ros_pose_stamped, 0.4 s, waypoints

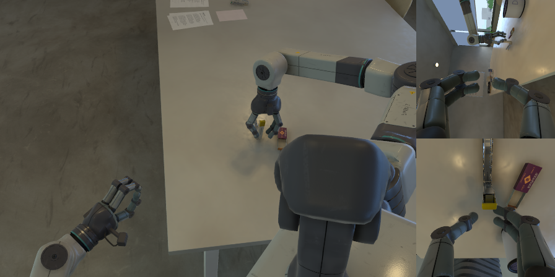R 422 -560 78, -12 11 -99, -67 -74 0, 26, tips 0 -22 146, 12 21 147, -12 21 147. L 512 -106 203, 0 -100 1, -1 -1 -100, 19, tips 0 19 130, 12 -17 131, -12 -17 131. Camera 90 169 905, 41 -53 -74, -79 -61 1
right_pose: {position: {x: 0.4216, y: -0.5600, z: 0.0777}, orientation: {x: -0.931, y: 0.357, z: 0.075, w: 0.030}}
right_gripper: {position: 0.0261}
right_thumb: {thumb_x: 0.0000, thumb_y: -0.0221, thumb_z: 0.1457}
right_index: {index_x: 0.0115, index_y: 0.0209, index_z: 0.1466}
right_middle: {middle_x: -0.0115, middle_y: 0.0214, middle_z: 0.1467}
left_pose: {position: {x: 0.5123, y: -0.1060, z: 0.2031}, orientation: {x: 0.001, y: -0.704, z: 0.710, w: 0.002}}
left_gripper: {position: 0.0188}
left_thumb: {thumb_x: 0.0000, thumb_y: 0.0186, thumb_z: 0.1297}
left_index: {index_x: 0.0115, index_y: -0.0173, index_z: 0.1308}
left_middle: {middle_x: -0.0115, middle_y: -0.0173, middle_z: 0.1309}

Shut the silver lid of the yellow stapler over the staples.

right_pose: {position: {x: 0.4392, y: -0.5551, z: 0.0818}, orientation: {x: -0.930, y: 0.367, z: 0.000, w: 0.000}}
right_gripper: {position: 0.0263}
right_thumb: {thumb_x: 0.0000, thumb_y: -0.0222, thumb_z: 0.1457}
right_index: {index_x: 0.0115, index_y: 0.0212, index_z: 0.1467}
right_middle: {middle_x: -0.0115, middle_y: 0.0217, middle_z: 0.1467}
left_pose: {position: {x: 0.5125, y: -0.1061, z: 0.2030}, orientation: {x: 0.002, y: -0.705, z: 0.710, w: 0.002}}
left_index: {index_x: 0.0115, index_y: -0.0170, index_z: 0.1309}
left_middle: {middle_x: -0.0115, middle_y: -0.0169, middle_z: 0.1308}
